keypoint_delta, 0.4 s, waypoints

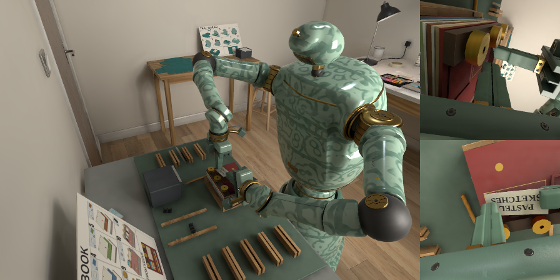R 19 607 766, 0 100 -1, 41 -1 -91, 0. L 56 605 703, -41 28 87, -10 -96 26, 0. Base. Camera 699, -1 54 84, 100 2 0

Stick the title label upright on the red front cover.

R501515501498499505501499497 L500500500499496501500504499 B500500500
